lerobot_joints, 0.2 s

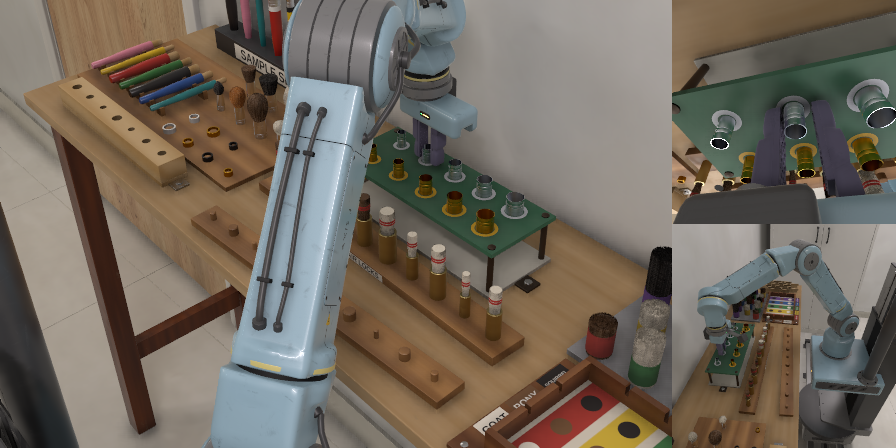R joints -30 34 4 81 -24 77 13, 541 300 89, 0 0 -100, -1 -100 0, 20. Torso joints 404. Base. Camera -193 -477 765, 48 64 -60, 78 -63 -5
{"j1.pos": -29.6, "j2.pos": 33.7, "j3.pos": 3.9, "j4.pos": 81.0, "j5.pos": -24.5, "j6.pos": 77.2, "j7.pos": 12.6, "grip.pos": 27, "t1.pos": 403.6, "forward.pos": 0.0, "left.pos": 0.0, "turn_left.pos": 0.0}

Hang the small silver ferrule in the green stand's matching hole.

{"j1.pos": -29.8, "j2.pos": 33.0, "j3.pos": 3.8, "j4.pos": 79.0, "j5.pos": -25.6, "j6.pos": 80.6, "j7.pos": 11.4, "grip.pos": 27, "t1.pos": 403.6, "forward.pos": 0.0, "left.pos": -0.1, "turn_left.pos": 0.0}
